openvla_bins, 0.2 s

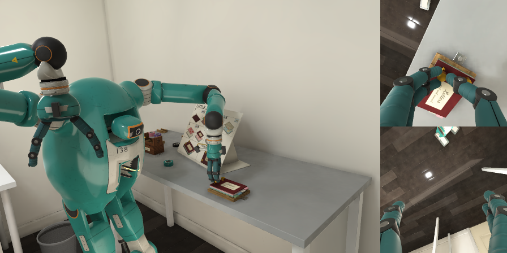R -291 68 693, 7 97 24, 96 -13 26, 126, tips 0 -75 146, 12 74 147, -12 74 147. L 103 203 1163, 6 97 25, 36 -25 90, 6, tips 0 12 145, 12 -11 147, -12 -11 146. Base. Camera 539, -6 -97 -24

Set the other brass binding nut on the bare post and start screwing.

128 128 128 128 128 128 255 128 128 128 128 128 128 128 128 128 125 130 131 128 128 128 0 128 128 128 128 128 128 128 128 128 128 128 128
